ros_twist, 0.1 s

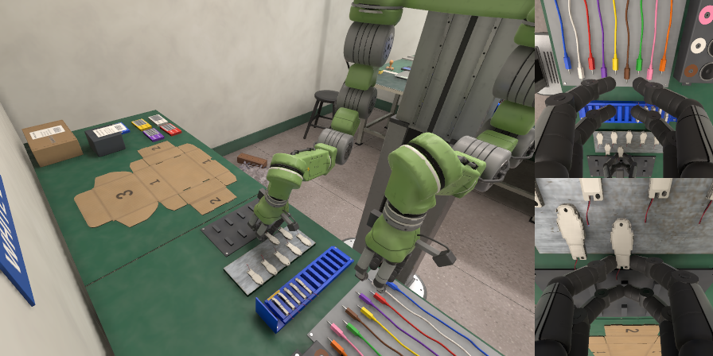R 505 -160 25, 1 -28 -96, 100 4 0, 10, tips 19 -13 146, 18 12 146, -18 6 143, -18 -6 143. L 505 172 164, 1 0 -100, 100 0 1, 17, tips 19 17 146, 18 -17 147, -18 -17 147, -18 17 147. Base. Camera 897 277 636, -55 -60 -59, -75 66 2

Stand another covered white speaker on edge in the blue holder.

right_twist: {linear: {x: 0.000, y: 0.000, z: 0.000}, angular: {x: 0.00, y: 0.00, z: 0.00}}
right_gripper: {position: 0.000}
right_thumb: {thumb_x: 0.000, thumb_y: 0.000, thumb_z: 0.000}
right_index: {index_x: 0.000, index_y: 0.000, index_z: 0.000}
right_middle: {middle_x: 0.000, middle_y: 0.000, middle_z: 0.000}
right_ring: {ring_x: 0.000, ring_y: 0.000, ring_z: 0.000}
left_twist: {linear: {x: 0.000, y: 0.000, z: 0.000}, angular: {x: 0.00, y: 0.00, z: 0.00}}
left_gripper: {position: 0.018}
left_thumb: {thumb_x: 0.000, thumb_y: 0.000, thumb_z: 0.000}
left_index: {index_x: 0.000, index_y: 0.000, index_z: 0.000}
left_middle: {middle_x: 0.000, middle_y: 0.000, middle_z: 0.000}
left_ring: {ring_x: 0.000, ring_y: 0.000, ring_z: 0.000}
cmd_vel: {linear: {x: 0.000, y: 0.000}, angular: {z: 0.00}}
